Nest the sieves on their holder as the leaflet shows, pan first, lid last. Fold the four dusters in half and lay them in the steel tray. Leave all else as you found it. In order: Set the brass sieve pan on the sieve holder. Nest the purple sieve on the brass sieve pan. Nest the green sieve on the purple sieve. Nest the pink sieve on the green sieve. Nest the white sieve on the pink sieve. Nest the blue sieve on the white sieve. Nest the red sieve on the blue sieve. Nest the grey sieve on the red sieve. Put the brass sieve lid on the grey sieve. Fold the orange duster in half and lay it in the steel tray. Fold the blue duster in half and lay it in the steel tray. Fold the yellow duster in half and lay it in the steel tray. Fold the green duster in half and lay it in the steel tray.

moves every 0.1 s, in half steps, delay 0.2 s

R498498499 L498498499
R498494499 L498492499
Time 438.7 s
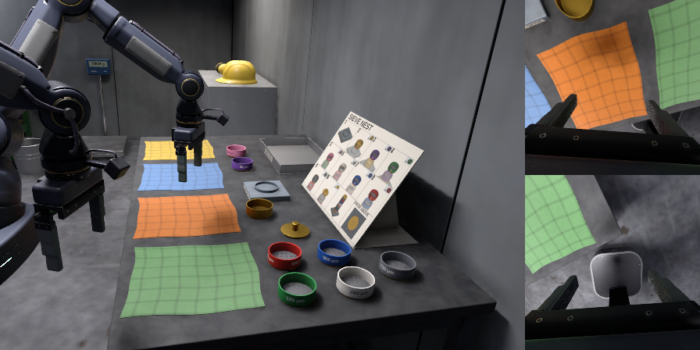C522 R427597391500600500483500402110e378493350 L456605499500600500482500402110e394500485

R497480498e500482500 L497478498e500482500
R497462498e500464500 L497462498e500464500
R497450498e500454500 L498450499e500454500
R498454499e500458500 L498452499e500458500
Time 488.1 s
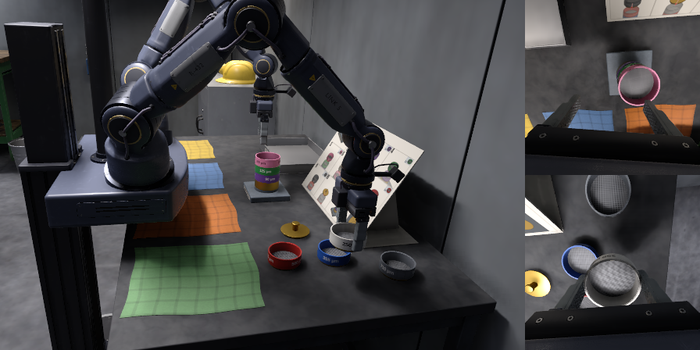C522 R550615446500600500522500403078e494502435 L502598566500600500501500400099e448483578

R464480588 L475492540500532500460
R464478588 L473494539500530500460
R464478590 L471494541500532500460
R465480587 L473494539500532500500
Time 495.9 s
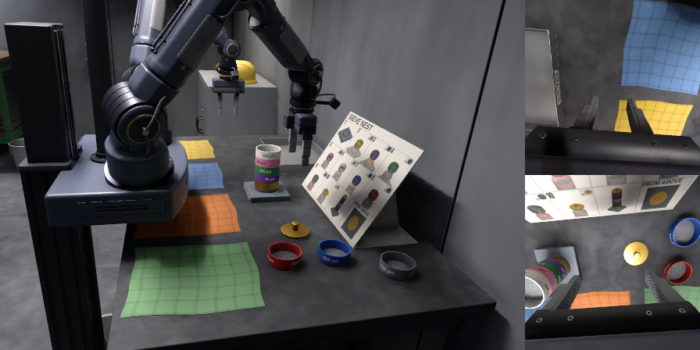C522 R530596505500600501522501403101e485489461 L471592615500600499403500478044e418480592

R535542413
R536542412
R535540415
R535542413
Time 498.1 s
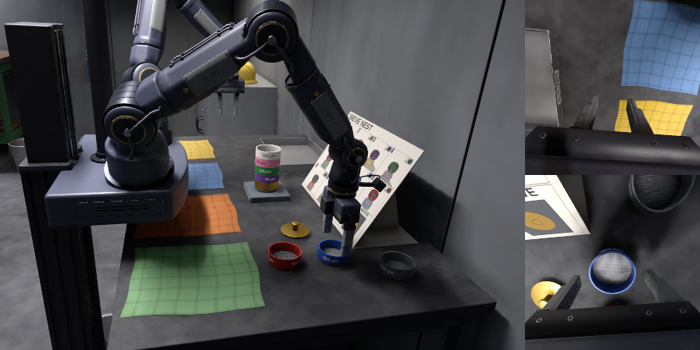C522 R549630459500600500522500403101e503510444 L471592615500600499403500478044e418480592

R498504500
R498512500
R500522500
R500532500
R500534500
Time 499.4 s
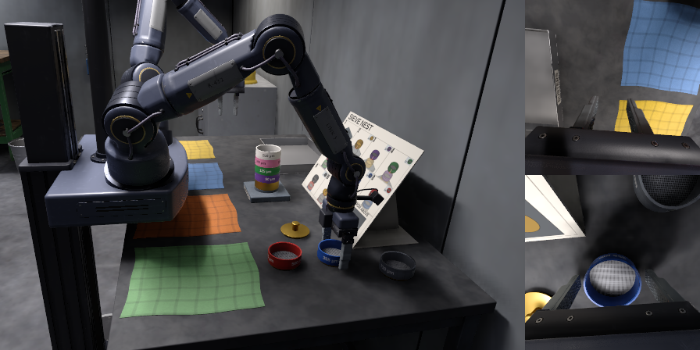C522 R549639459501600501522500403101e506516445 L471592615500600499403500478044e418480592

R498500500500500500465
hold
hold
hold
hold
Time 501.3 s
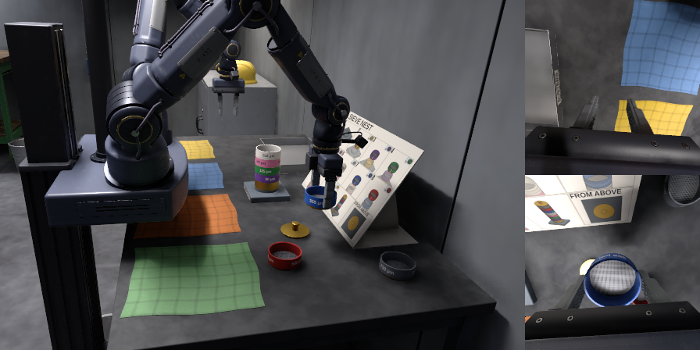C522 R539609483500600500522500403079e492495454 L471592615500600499403500478044e418480592

R461464584
R461464584
R462466582
R464466582
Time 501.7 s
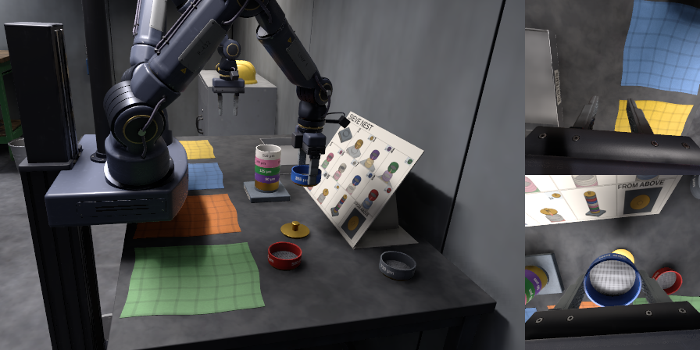C522 R531602502500600500522500403079e487491463 L471592615500600499403500478044e418480592

R462466582
R461466586
R461472588
R461478586
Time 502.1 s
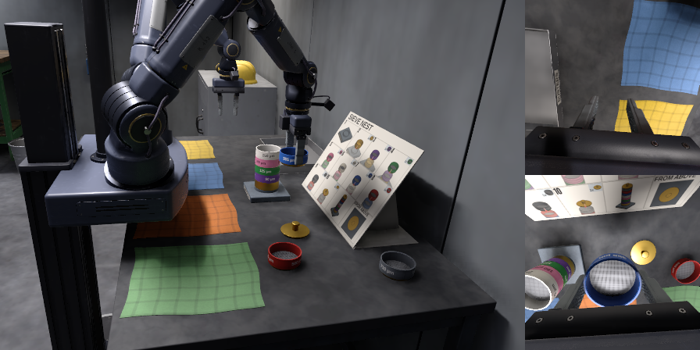C522 R523595519500600500522500403079e483489471 L471592615500600499403500478044e418480592

R461484586
R461492588
R461498586
R465508576
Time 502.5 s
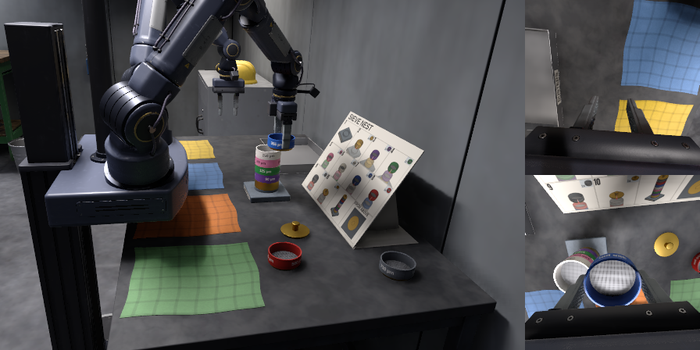C522 R515592538500600500522500402079e480490482 L471592615500600499403500478044e418480592

R471516559
R482522535
R490522518
R495514505
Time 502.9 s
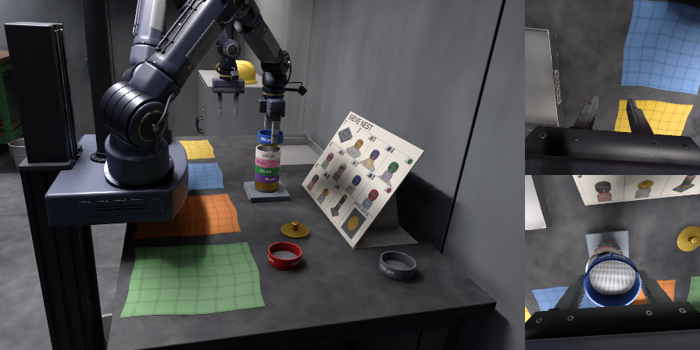C522 R509595551500600500522500403079e479494492 L471592615500600499403500478044e418480592

hold
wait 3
R499500496
hold
hold
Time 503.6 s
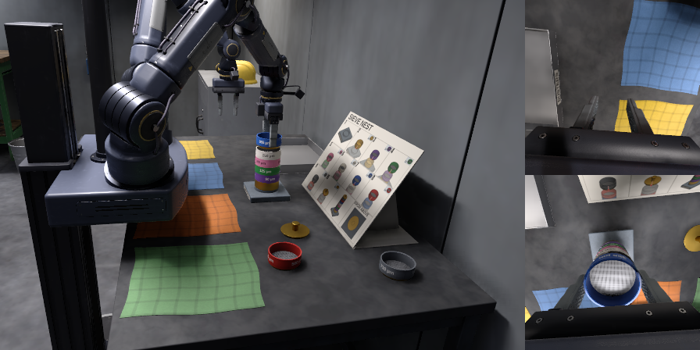C522 R509597552500600500522500403079e479495493 L471592615500600499403500478044e418480592

R499498496
hold
hold
R498500498
R498504498
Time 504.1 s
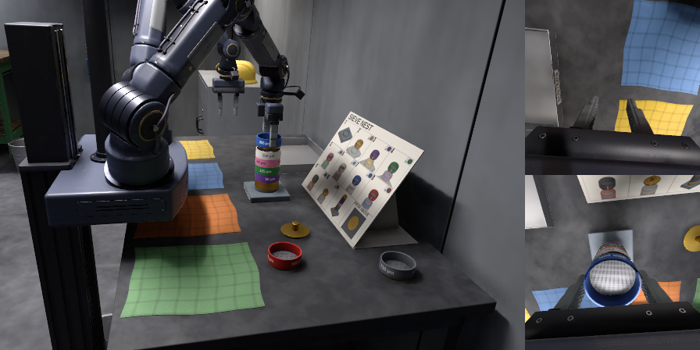C522 R509597552500600500522500403079e479495493 L471592615500600499403500478044e418480592

R498506498
R498506498
R498506498
R498506498
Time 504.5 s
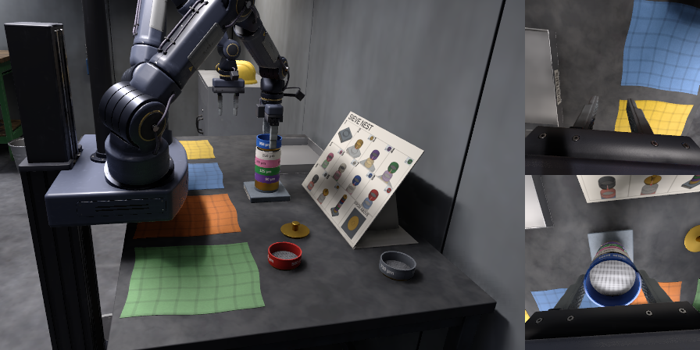C522 R509598552500600500522500403079e480495494 L471592615500600499403500478044e418480592

R498504498
R498504498
R498504498
R498506498
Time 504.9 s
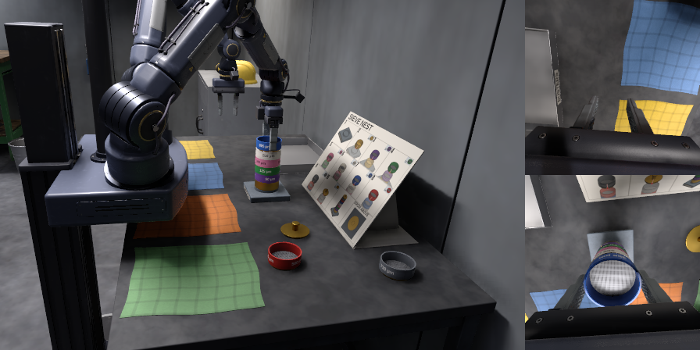C522 R509600552500600500522500403079e480496494 L471592615500600499403500478044e418480592

R498506500e508508500
R498506498
R498508498
R498498498
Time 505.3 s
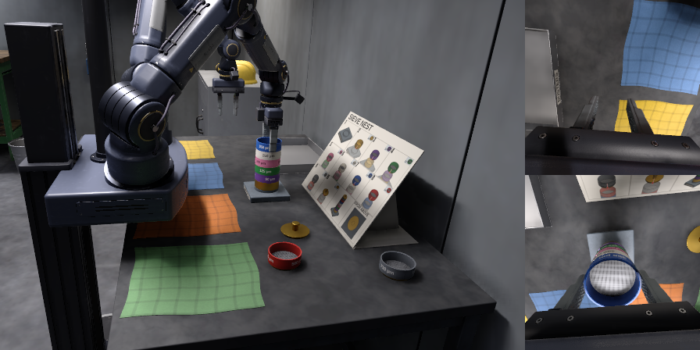C522 R509601552500600500522500403079e481497494 L471592615500600499403500478044e418480592

hold
hold
hold
hold
hold
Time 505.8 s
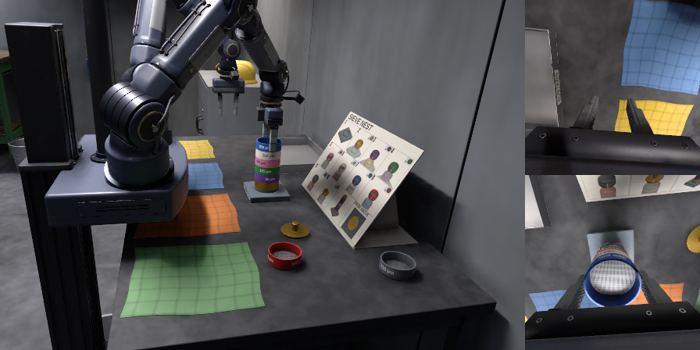C522 R509601552500600500522500403079e481497494 L471592615500600499403500478044e418480592

R498498498500500500522
hold
hold
hold
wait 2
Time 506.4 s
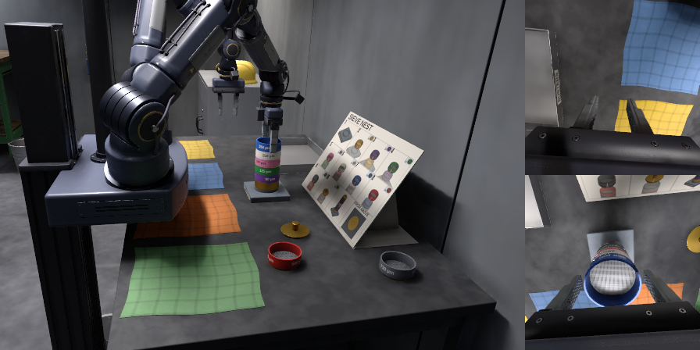C522 R509601552500600500522500403101e481497494 L471592615500600499403500478044e418480592

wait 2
R498486498
R498470498
R499448496
R499438487
R502442462
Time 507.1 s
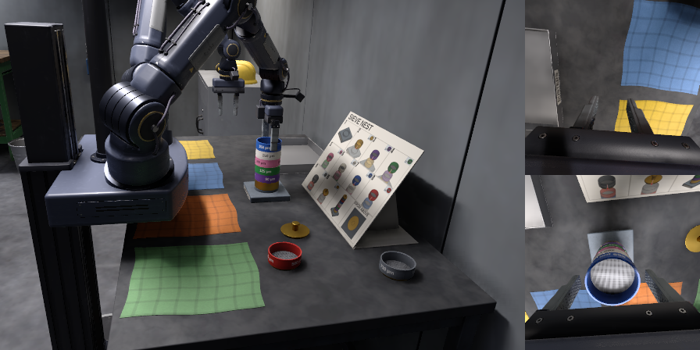C522 R509597552500600500522500403101e480494492 L471592615500600499403500478044e418480592

R505452431
R508472406
R508490397
R508498395
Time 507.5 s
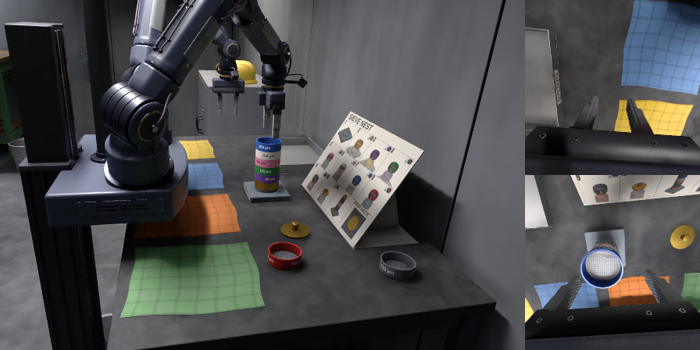C522 R510586542500600501522500403101e477487480 L471592615500600499403500478044e418480592

R509498393
R509502393
R508508397
R507522401
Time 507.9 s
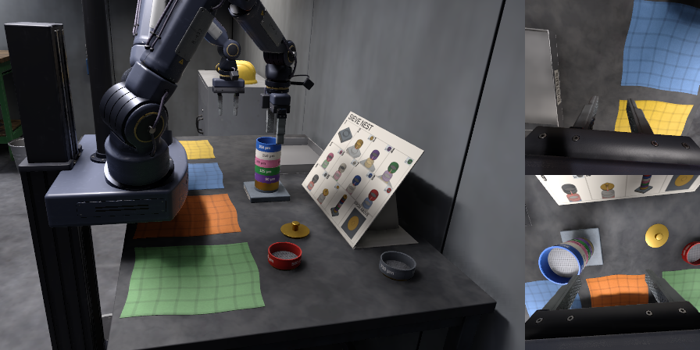C522 R512585521500600501522501403101e474482465 L471592615500600499403500478044e418480592

R507536403
R508546408
R507550409
R507552409
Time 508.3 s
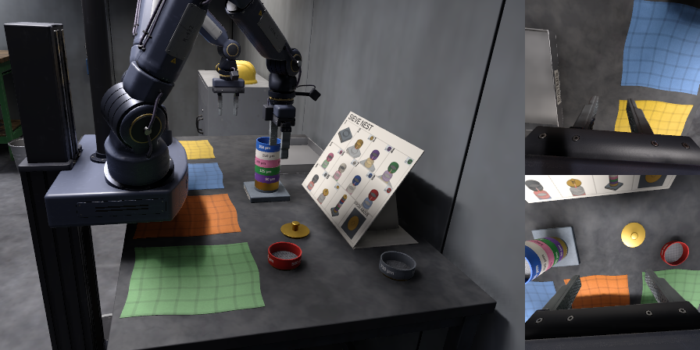C522 R514591500500600501522501403101e473482455 L471592615500600499403500478044e418480592

R507552409
R507550411
R507550411
R505552409
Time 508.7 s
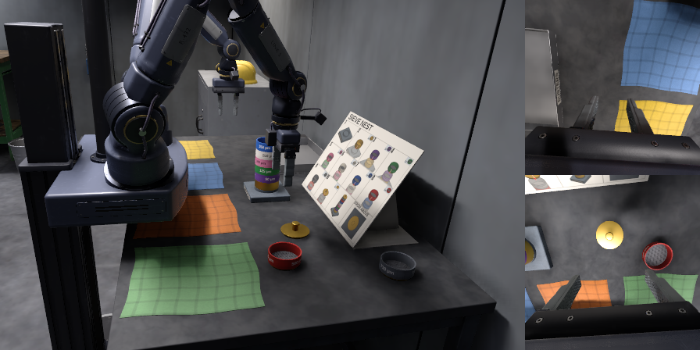C522 R516602482500600501522501403101e477484449 L471592615500600499403500478044e418480592

R506552413
R506558415
R506562424
R504564444
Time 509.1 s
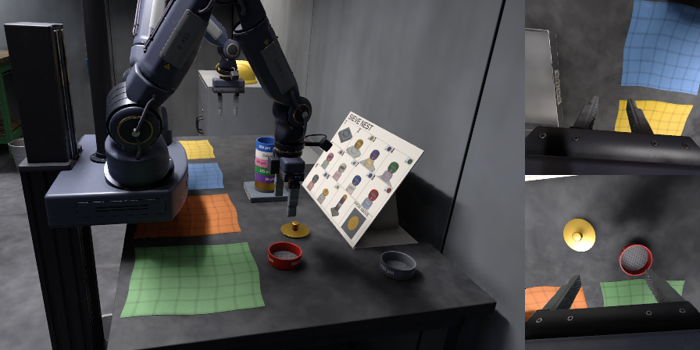C522 R518613464500600501522501403101e482489443 L471592615500600499403500478044e418480592

R500560469
R499552487
R499536496
R498520500
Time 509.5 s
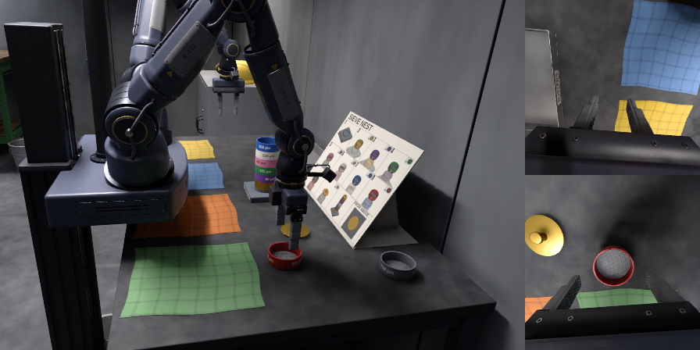C522 R519627454500600501523501403101e491497441 L471592615500600499403500478044e418480592

R498506500
hold
hold
hold
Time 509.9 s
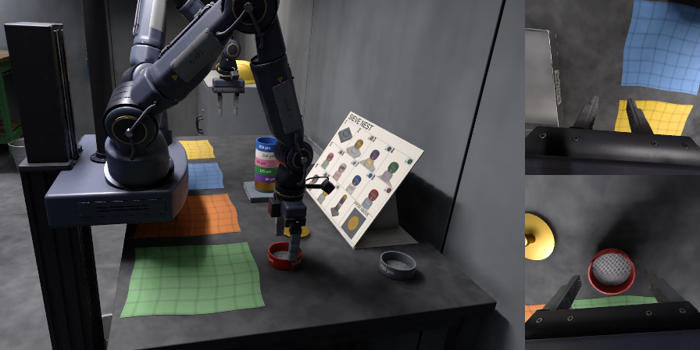C522 R519630453500600500522500403101e493498442 L471592615500600499403500478044e418480592

hold
R500498502
hold
R498498502
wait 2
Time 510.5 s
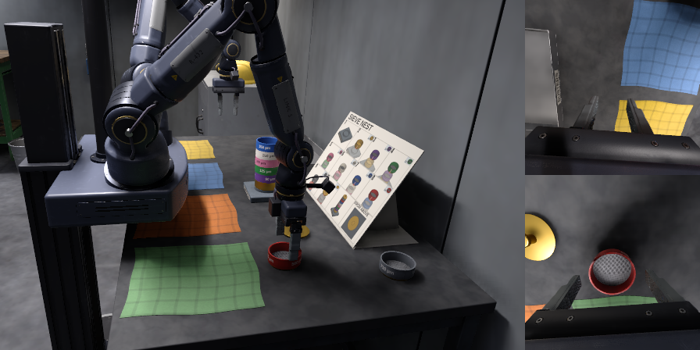C522 R519630454500600500522500403101e493498442 L471592615500600499403500478044e418480592

R498508500
R498518500
R498528500
R498534498
R498530498
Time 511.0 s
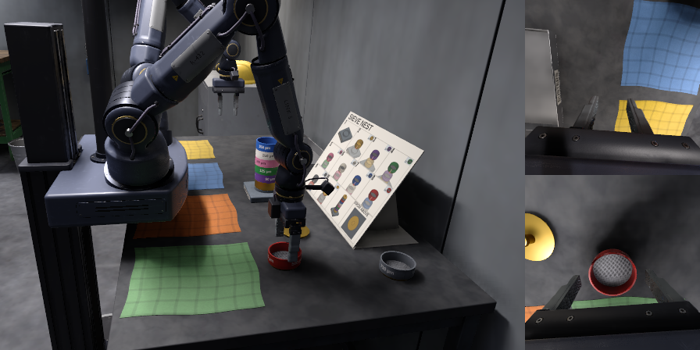C522 R519633454500600500522500403101e496501443 L471592615500600499403500478044e418480592

R498522500
R498512500
hold
hold
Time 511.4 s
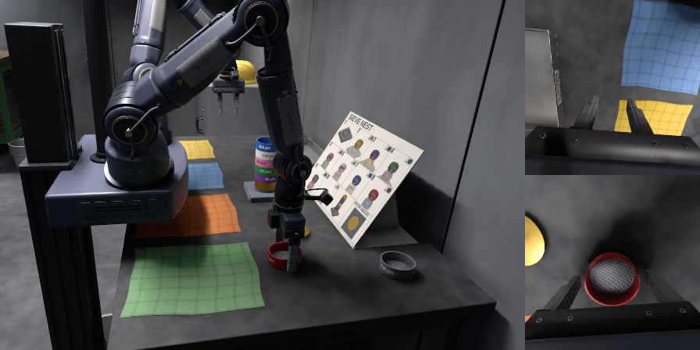C522 R519639454500600500522500403101e499505445 L471592615500600499403500478044e418480592

R498498500500500500460
R498498500500500500460
R500498500500500500460
hold
R498500500
R496500499500500500466
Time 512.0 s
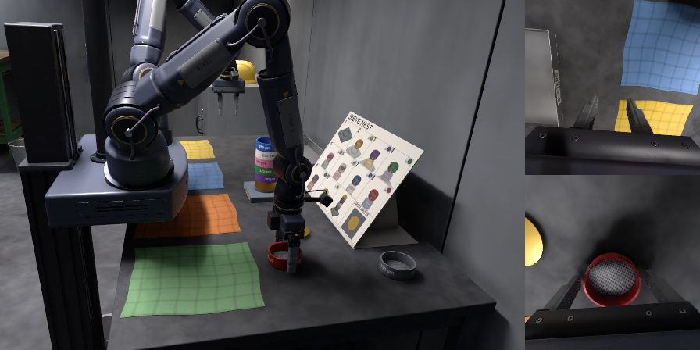C522 R519639454500600500522500403096e499505444 L471592615500600499403500478044e418480592

hold
hold
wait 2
R498486500
R500470500
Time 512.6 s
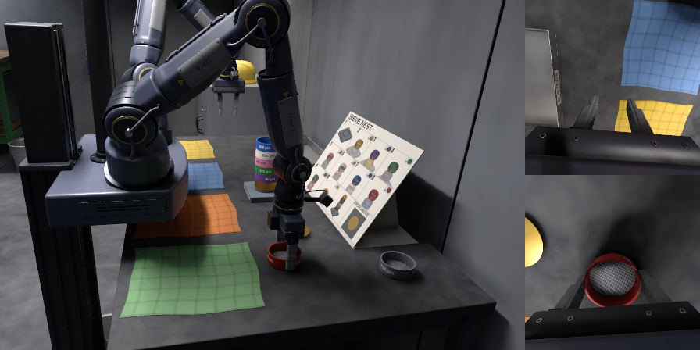C522 R519639454500600500522500403078e499505444 L471592615500600499403500478044e418480592

R500450502
R499438506
R496424520
R494416536
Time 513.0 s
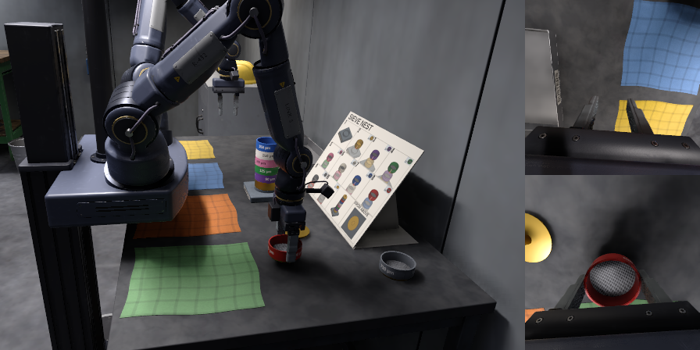C522 R519630454500600500522500403078e493498443 L471592615500600499403500478044e418480592

R494420556
R493434572
R490446582
R492452586
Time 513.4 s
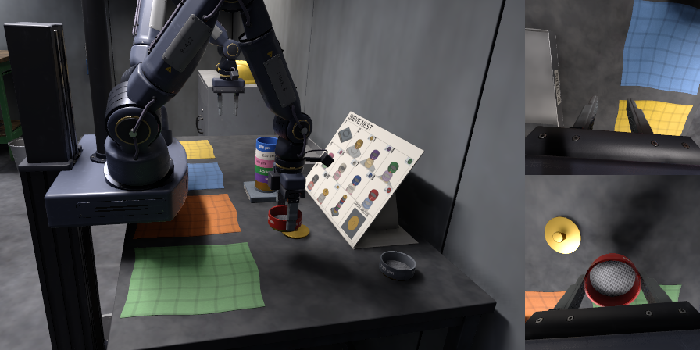C522 R518614465500600500522500403078e482488446 L471592615500600499403500478044e418480592

R492456586
R489456588
R489456588
R489456590
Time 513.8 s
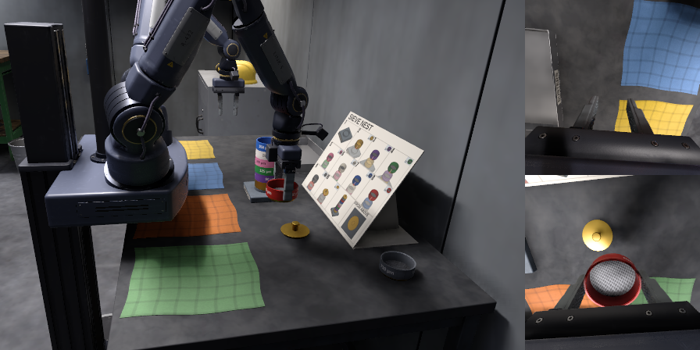C522 R516605483500600500522500402078e478484453 L471592615500600499403500478044e418480592

R491458588
R492458586
R491456590
R489458588e499500533
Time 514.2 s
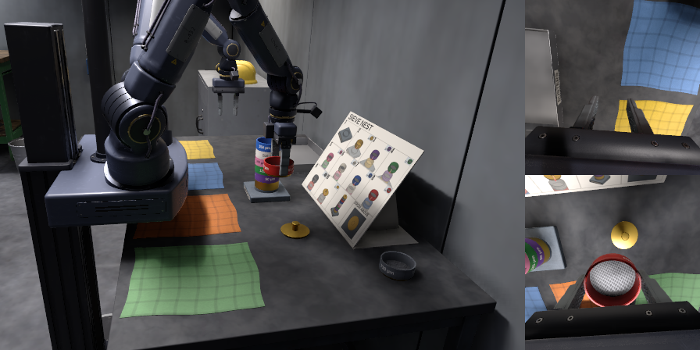C522 R514596502500600500522500403078e475483461 L471592615500600499403500478044e418480592

R489460590
R490464592
R490472592
R489480596
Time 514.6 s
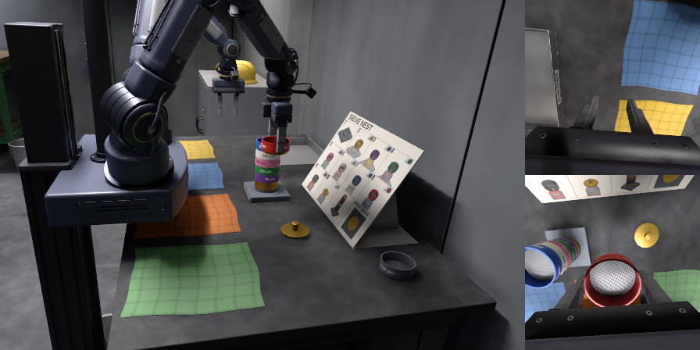C522 R512588521500600500522500402078e475483469 L471592615500600499403500478044e418480592

R489490596
R490498594
R490508582
R492516564
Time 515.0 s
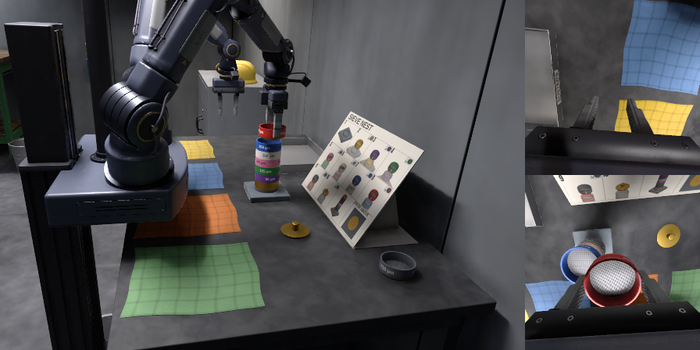C522 R510585542500600500522500402078e476488483 L471592615500600499403500478044e418480592

R493522540
R498522520
R499514506
hold
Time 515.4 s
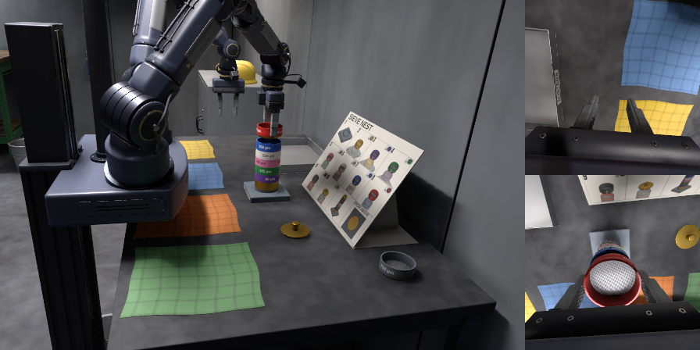C522 R509590552500600500522500403078e478492491 L471592615500600499403500478044e418480592

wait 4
R499498496
hold
R499500496
hold
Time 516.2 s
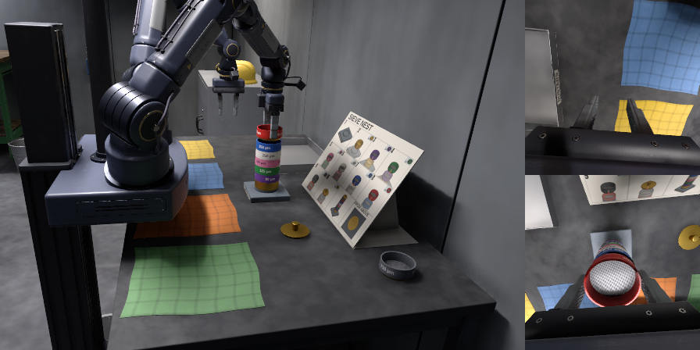C522 R509590552500600500522500403078e478492491 L471592615500600499403500478044e418480592

hold
hold
R498500498
R497504497
R497508495
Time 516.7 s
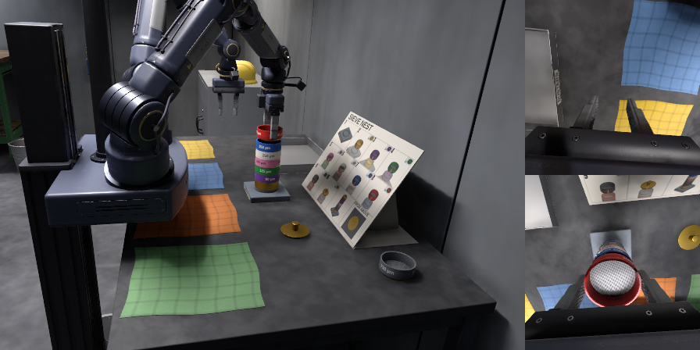C522 R509591552500600500522500403078e478493491 L471592615500600499403500478044e418480592

R499508496
R500506498
R498504498
R498504498
